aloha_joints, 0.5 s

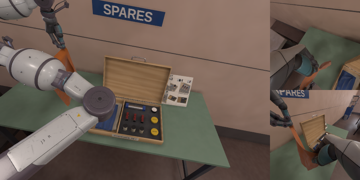R joints 124 17 -74 122 67 -115 147, 580 124 433, 24 38 -89, 74 -67 -9, 0, tips 21 50 154, 31 64 155, 8 60 154. L joints 149 39 -101 84 109 -107 131, 743 193 532, -3 -50 -87, -5 -87 50, 0, tips 21 -54 152, 31 -67 156, 7 -52 149. Torso joints 456. Base. Camera 296 -562 928, 67 31 -67, 52 -84 13
[2.603, 0.682, -1.769, 1.473, 1.907, -1.876, 2.283, 0.00, 0.021, -0.054, 0.152, 0.031, -0.067, 0.156, 0.007, -0.052, 0.149, 2.166, 0.297, -1.294, 2.134, 1.176, -2.010, 2.568, 0.00, 0.021, 0.050, 0.154, 0.031, 0.064, 0.155, 0.008, 0.060, 0.154, 0.456, 0.000, 0.000, 0.000]

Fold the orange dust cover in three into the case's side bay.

[2.560, 0.675, -1.764, 1.452, 1.963, -1.781, 2.434, 0.00, 0.027, -0.088, 0.134, 0.028, -0.035, 0.141, 0.007, -0.049, 0.147, 2.299, 0.340, -1.334, 1.995, 1.459, -2.008, 2.429, 0.00, 0.027, 0.092, 0.134, 0.028, 0.036, 0.142, 0.007, 0.048, 0.148, 0.456, 0.000, 0.000, 0.000]
